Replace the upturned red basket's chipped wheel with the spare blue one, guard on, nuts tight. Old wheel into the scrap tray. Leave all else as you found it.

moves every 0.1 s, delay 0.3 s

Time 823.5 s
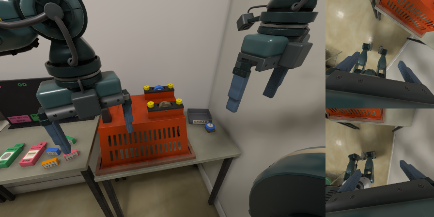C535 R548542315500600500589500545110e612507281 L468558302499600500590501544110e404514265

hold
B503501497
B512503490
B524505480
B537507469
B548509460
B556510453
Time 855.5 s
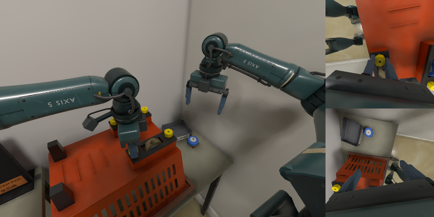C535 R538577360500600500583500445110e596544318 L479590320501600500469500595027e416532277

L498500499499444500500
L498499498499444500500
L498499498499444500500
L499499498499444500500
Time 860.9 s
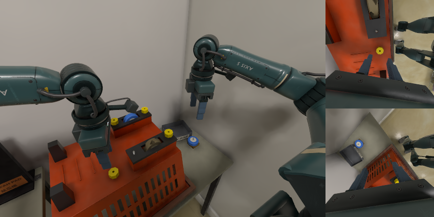C535 R530578355500600500500500400070e594545320 L463584310500600501519501402042e404515266

R484500489500554500500e492499506 L490498496500551500500
R485500489500555500500e491498506 L489498496500554500500
R485500489500555500500e491498505 L488498496500554500500e493506496
R485500490499555500500 L488498496500555500500e490509494
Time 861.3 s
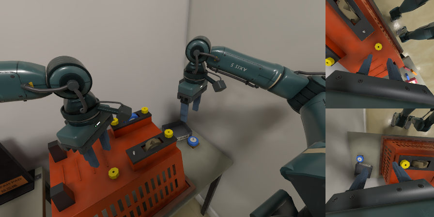C535 R524578351500600500429500429070e591545323 L460581309500600500464500407042e401517264

R485500489499555500500 L489497496500555500500
R485500489500554500500 L489498496500555500500
R484500489500555500500 L488498496501555500500
R485500490500554500500 L488498496501554500500
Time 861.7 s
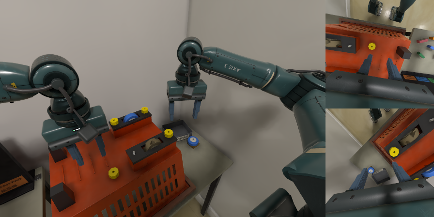C535 R517578346500600500400500500070e587543325 L455580308501600500409500459042e396520261

R486500490499551499500 L489498496500552501500
R487500491499547499500e489496505 L491498497500548501500
R489501493500540500500e493494503 L492498497500540500500
R491501494500532500500e495495502 L493498498500532500500
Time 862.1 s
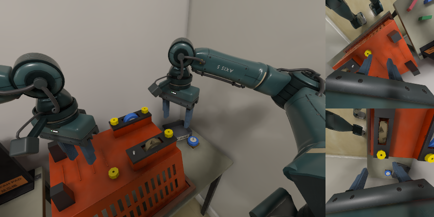C535 R511578342500600500428499569070e583543327 L450579306500600500406500535042e391524259

R495500496500521500500e496499502 L495499499500522500500e497500496
R497499498500513500500 L498499500500513500500e498499498
R498500499500506500500 L499500500500506500500
L500501499
